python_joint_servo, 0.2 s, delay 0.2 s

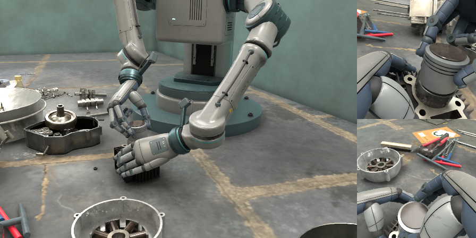R joints 121 -10 22 103 11 34 18, 556 48 129, 14 56 -82, 93 -36 -9, 42, tips 16 14 122, 24 70 123, 6 72 122, -8 28 65, -17 31 56. L joints 78 25 48 51 32 -58 -44, 563 57 55, -47 -60 -65, -79 62 0, 93, tips 18 14 121, 23 -104 119, 5 -98 124, -12 -106 119, -28 -103 97. Torso joints 115. Camera 1218 459 420, -87 -38 -32, -41 91 2
right.servo_j([2.108, -0.180, 0.376, 1.799, 0.201, 0.596, 0.318])
right.gripper.move(0.042)
right.move_thumb(0.016, 0.014, 0.122)
right.move_index(0.024, 0.070, 0.123)
right.move_middle(0.006, 0.072, 0.122)
right.move_ring(-0.008, 0.028, 0.065)
right.move_little(-0.017, 0.031, 0.056)
left.servo_j([1.354, 0.436, 0.836, 0.895, 0.557, -1.015, -0.775])
left.gripper.move(0.093)
left.move_thumb(0.018, 0.014, 0.121)
left.move_index(0.023, -0.104, 0.119)
left.move_middle(0.005, -0.098, 0.124)
left.move_ring(-0.012, -0.106, 0.119)
left.move_little(-0.028, -0.103, 0.097)
torso.move(0.115)

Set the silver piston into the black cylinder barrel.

right.servo_j([2.086, -0.214, 0.379, 1.819, 0.176, 0.742, 0.262])
right.gripper.move(0.027)
right.move_thumb(0.018, 0.045, 0.114)
right.move_index(0.022, 0.056, 0.120)
right.move_middle(0.006, 0.062, 0.119)
right.move_ring(-0.008, 0.029, 0.064)
right.move_little(-0.016, 0.031, 0.057)
left.servo_j([1.350, 0.438, 0.837, 0.892, 0.557, -1.020, -0.779])
left.gripper.move(0.085)
left.move_thumb(0.009, 0.000, 0.122)
left.move_index(0.021, -0.089, 0.122)
left.move_middle(0.005, -0.089, 0.124)
left.move_ring(-0.011, -0.099, 0.122)
